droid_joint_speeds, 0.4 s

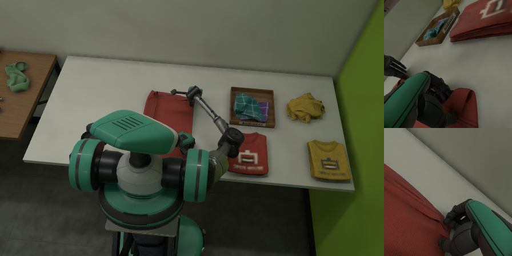R joints 69 29 -68 73 38 -61 47, 666 -131 817, 1 1 -100, 100 0 1, 28, tips 15 25 125, 21 68 125, 4 67 125, -12 66 121, -27 64 109. L joints 63 14 -87 114 24 -77 60, 353 -141 817, 1 -1 -100, -79 62 -2, 30, tips 14 -23 125, 21 -68 126, 4 -67 125, -12 -66 121, -28 -64 109. Torso joints 231. Base. Camera -514 -212 2262, 57 3 -82, 9 -100 2

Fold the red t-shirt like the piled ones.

[0.00, 0.00, 0.00, 0.00, 0.00, 0.00, 0.00, 0.96, 0.000, 0.013, -0.001, 0.000, -0.011, 0.000, 0.000, -0.014, -0.001, 0.000, -0.013, 0.000, 0.000, -0.012, 0.000, 0.00, 0.00, 0.00, 0.00, 0.00, 0.00, 0.00, 0.87, 0.002, -0.012, 0.000, -0.001, 0.013, -0.002, 0.000, 0.013, 0.001, 0.000, 0.013, 0.000, 0.000, 0.016, 0.000, 0.000, 0.000, 0.000, 0.000]
